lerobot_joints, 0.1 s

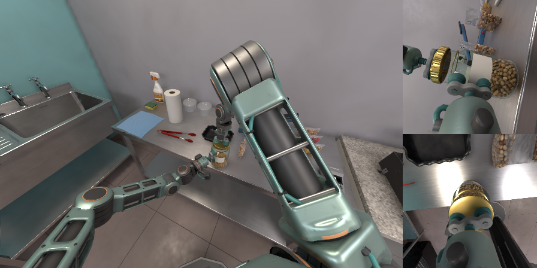R joints 132 -13 -27 97 -36 -34 -130, 567 -281 161, 1 1 -100, -61 -79 -1, 0. L joints 68 2 70 74 -26 3 -16, 555 -245 94, 35 -94 -1, 0 1 -100, 0. Torso joints 716. Camera 129 -27 665, 70 -24 -67, -32 -95 0
{"right_j1.pos": 131.9, "right_j2.pos": -13.2, "right_j3.pos": -26.9, "right_j4.pos": 97.3, "right_j5.pos": -35.5, "right_j6.pos": -34.0, "right_j7.pos": -130.2, "right_grip.pos": 0, "left_j1.pos": 67.7, "left_j2.pos": 1.6, "left_j3.pos": 70.5, "left_j4.pos": 74.1, "left_j5.pos": -25.5, "left_j6.pos": 3.3, "left_j7.pos": -16.3, "left_grip.pos": 0, "t1.pos": 716.3}

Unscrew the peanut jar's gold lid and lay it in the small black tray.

{"right_j1.pos": 133.3, "right_j2.pos": -12.8, "right_j3.pos": -27.2, "right_j4.pos": 95.5, "right_j5.pos": -36.1, "right_j6.pos": -37.3, "right_j7.pos": -129.5, "right_grip.pos": 0, "left_j1.pos": 67.3, "left_j2.pos": 1.5, "left_j3.pos": 70.5, "left_j4.pos": 73.7, "left_j5.pos": -26.1, "left_j6.pos": 2.8, "left_j7.pos": -16.5, "left_grip.pos": 0, "t1.pos": 716.4}
